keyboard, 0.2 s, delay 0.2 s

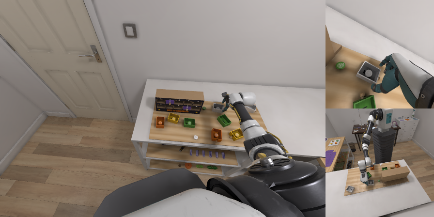R 422 687 564, -14 99 3, 26 0 97, 42, tips 15 7 124, 15 86 126, 6 44 74, -10 40 66, -21 39 59. Base. Camera 745, 0 78 62, 100 0 0

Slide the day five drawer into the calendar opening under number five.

> a1 f8
